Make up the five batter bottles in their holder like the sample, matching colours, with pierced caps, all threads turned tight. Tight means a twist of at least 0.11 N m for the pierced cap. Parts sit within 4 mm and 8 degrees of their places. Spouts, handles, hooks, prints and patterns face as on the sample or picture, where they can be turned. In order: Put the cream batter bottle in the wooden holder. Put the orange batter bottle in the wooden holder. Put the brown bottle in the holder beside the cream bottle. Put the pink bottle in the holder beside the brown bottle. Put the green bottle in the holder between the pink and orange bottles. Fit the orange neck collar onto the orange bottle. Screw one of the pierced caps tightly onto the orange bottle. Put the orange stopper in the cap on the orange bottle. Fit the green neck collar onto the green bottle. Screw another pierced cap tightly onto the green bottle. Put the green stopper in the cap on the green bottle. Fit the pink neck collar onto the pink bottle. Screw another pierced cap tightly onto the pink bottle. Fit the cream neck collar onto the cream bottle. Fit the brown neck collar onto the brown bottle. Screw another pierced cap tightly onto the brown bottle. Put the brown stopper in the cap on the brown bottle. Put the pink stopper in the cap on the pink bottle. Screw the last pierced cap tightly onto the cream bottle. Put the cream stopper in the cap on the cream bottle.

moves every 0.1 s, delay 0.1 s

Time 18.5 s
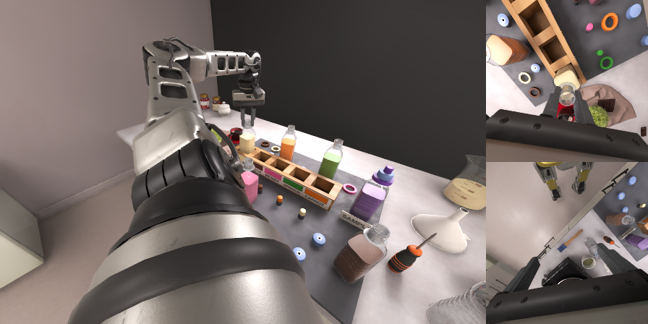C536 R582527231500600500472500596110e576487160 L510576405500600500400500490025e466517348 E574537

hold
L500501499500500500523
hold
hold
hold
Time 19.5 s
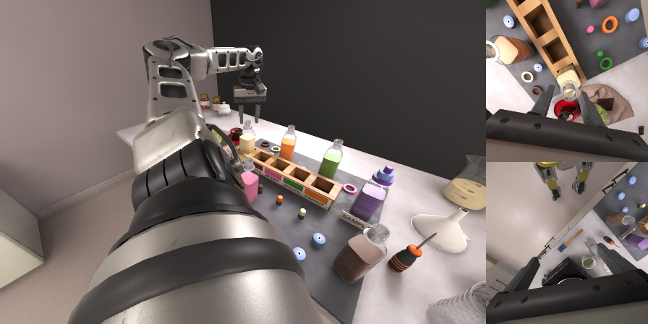C536 R582527231500600500472500596110e577487161 L514569405500600500401500488048e468518349 E574537

L533486496500495500500
L533491497500495500500
L535493497500495500500e528485502
L539495496500496500500e533476498
L542498495500496499500
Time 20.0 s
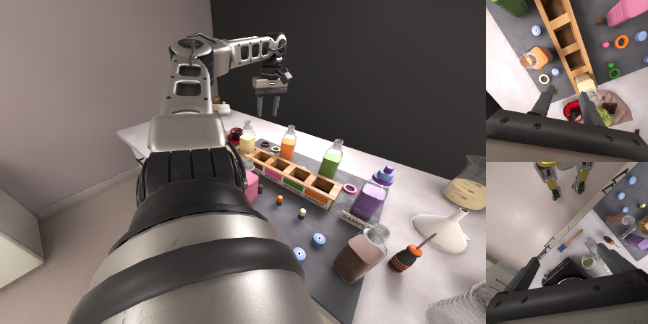C536 R582527231500600500472500596110e576487161 L532564403499600500402499479048e483513352 E574537

L545503496500495499500
L543508496500495500500
L534515496500496500500
L523518498500496499500
L511515500
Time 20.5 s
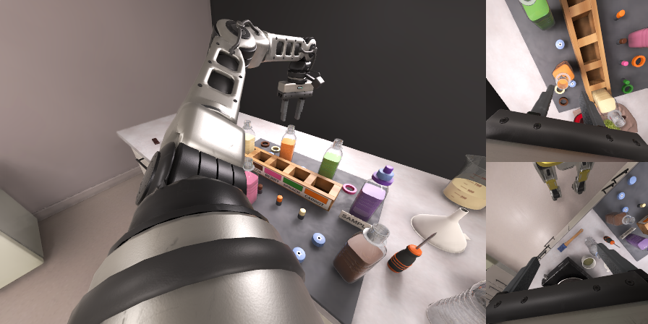C536 R582527231500600500472500596110e576487161 L552569401500600500404500470048e501510351 E574537

L503509500
hold
L499501500
hold
hold
hold
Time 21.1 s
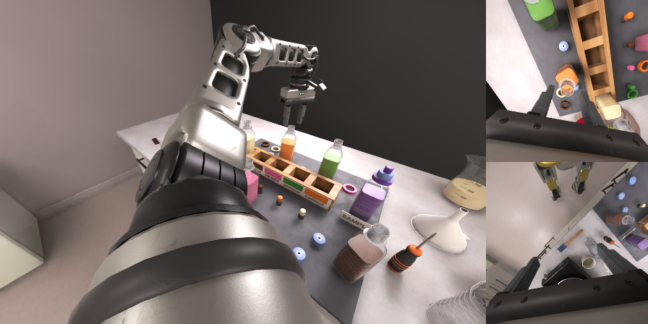C536 R582527231500600500472500596110e576487161 L553571401500600500405500470048e501511351 E574537

L500504500
L500509500
L500514501
L499515500
L500513500
L500510500
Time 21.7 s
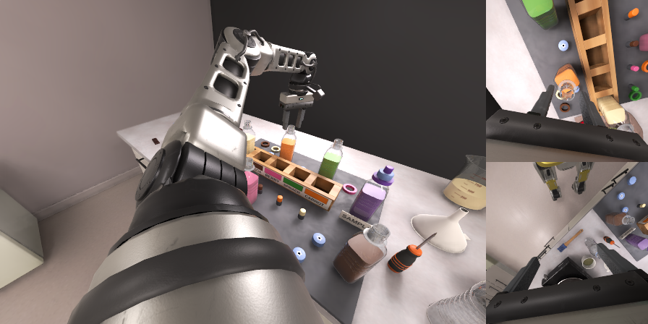C536 R582527231500600500472500596110e576487161 L553577401500600500405500470048e501513352 E574537

hold
hold
L500500500
hold
L500500500500500500460
L500500500500499500460
